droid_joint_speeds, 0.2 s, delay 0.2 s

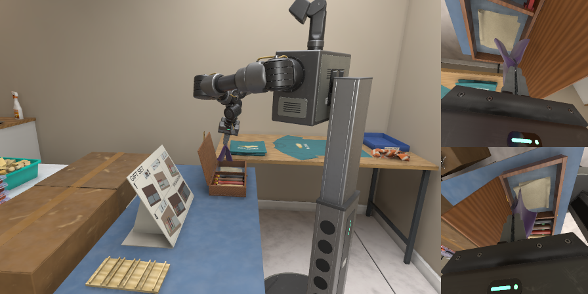R joints 87 20 -111 76 -52 10 25, 602 -126 209, 4 29 -96, -83 -53 -20, 3. L joints 81 1 -104 88 -61 -29 119, 548 -50 210, 38 -20 -90, 76 63 18, 2. Torso joints 914. Base. Camera -435 1177 622, 62 -74 -27, -77 -64 1

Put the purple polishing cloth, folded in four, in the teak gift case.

[-0.23, -0.04, 0.00, -0.18, 0.28, -0.14, -0.16, 0.95, -0.18, -0.02, -0.15, -0.21, 0.21, -0.22, -0.19, 1.00, 0.001, 0.000, 0.000, 0.00]
